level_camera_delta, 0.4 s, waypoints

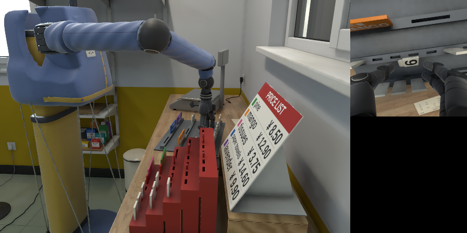R 156 532 1416, 2 100 3, 42 -3 91, 70, tips 0 -47 177, 15 46 178, -15 45 178. Base. Camera 586, 0 30 95, 100 1 0

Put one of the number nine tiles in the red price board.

R500524500500500500501t500500500i500500500m500500500 B500500500
